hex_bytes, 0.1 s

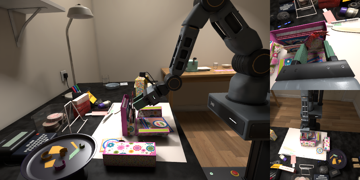R -1 257 646, -85 52 3, 3 0 100, 50. Camera 352, -1 28 96, 100 4 0

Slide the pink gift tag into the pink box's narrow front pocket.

7B78018227F67AB7EF7B5
